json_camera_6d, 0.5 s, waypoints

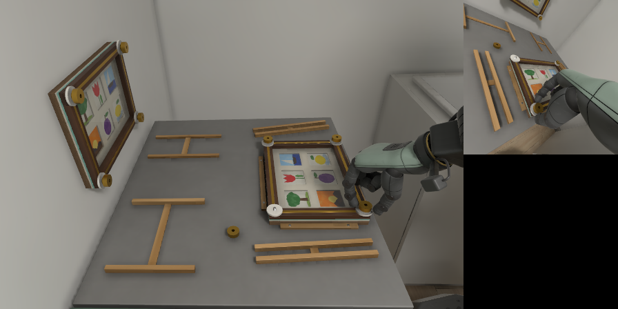R 273 98 657, 3 80 59, -62 -46 64, 12, tips 11 35 149, 30 78 150, 8 54 84, -14 50 75. Base. Camera 1306, -4 -81 -58
{"arm": {"position": [0.273, 0.098, 0.657], "rotation": [-0.787, 0.383, -0.483, -0.616, -0.455, 0.643], "gripper": 0.012, "thumb": [0.011, 0.035, 0.149], "index": [0.030, 0.078, 0.150], "middle": [0.008, 0.054, 0.084], "ring": [-0.014, 0.050, 0.075]}, "base": [0.000, 0.000, 0.000]}

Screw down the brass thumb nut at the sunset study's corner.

{"arm": {"position": [0.273, 0.098, 0.657], "rotation": [-0.788, 0.383, -0.483, -0.616, -0.456, 0.643], "gripper": 0.000, "thumb": [0.013, 0.055, 0.147], "index": [0.031, 0.060, 0.147], "middle": [0.008, 0.054, 0.083], "ring": [-0.014, 0.050, 0.074]}, "base": [0.000, 0.000, 0.000]}
